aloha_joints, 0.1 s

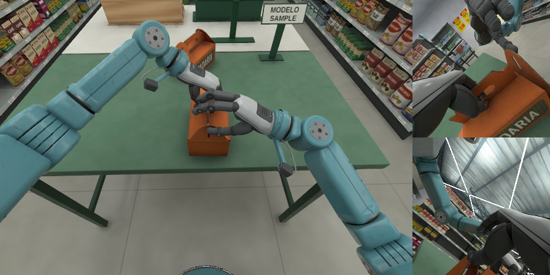R joints 28 23 -24 111 113 -46 -67, 454 1 169, 17 90 -41, 8 40 91, 52, tips 15 13 124, 21 80 125, 4 81 125. L joints 77 13 -53 69 87 -77 -47, 572 -5 91, 1 -11 -99, 1 99 -11, 1, tips 15 -41 122, 21 -57 124, 4 -57 124. Torso joints 222. Base. Head 0 53. Camera 178 0 468, 61 0 -79, 0 -100 0
[1.343, 0.228, -0.932, 1.200, 1.511, -1.336, -0.829, 0.01, 0.015, -0.041, 0.122, 0.021, -0.057, 0.124, 0.004, -0.057, 0.124, 0.495, 0.397, -0.412, 1.944, 1.980, -0.798, -1.167, 0.54, 0.015, 0.013, 0.124, 0.021, 0.080, 0.125, 0.004, 0.081, 0.125, 0.222, 0.000, 0.000, 0.000, 0.001, 0.918]

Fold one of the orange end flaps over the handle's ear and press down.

[1.340, 0.227, -0.935, 1.196, 1.509, -1.335, -0.833, 0.00, 0.016, -0.045, 0.121, 0.021, -0.054, 0.124, 0.004, -0.055, 0.123, 0.498, 0.395, -0.411, 1.939, 1.980, -0.798, -1.169, 0.54, 0.015, 0.013, 0.124, 0.021, 0.080, 0.125, 0.004, 0.080, 0.124, 0.222, 0.000, 0.000, 0.000, 0.001, 0.918]
